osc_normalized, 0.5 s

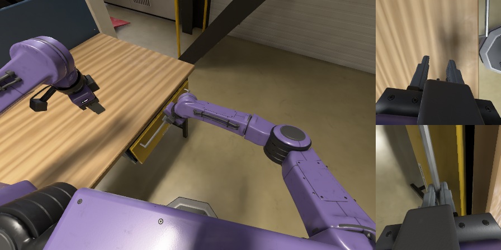R 513 200 749, 16 54 -83, 25 79 56, 12. L 379 379 972, 24 14 -96, -61 -75 -26, 36. Base. Head 12 57. Camera 118 13 1359, 53 11 -84, 20 -98 0

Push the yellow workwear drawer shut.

[0.026, 0.069, 0.000, 0.000, 0.000, 0.000, 1.00, 0.002, 0.001, -0.002, 0.000, 0.000, 0.000, 0.24, 0.000, 0.000, 0.000, 0.000, 0.000]
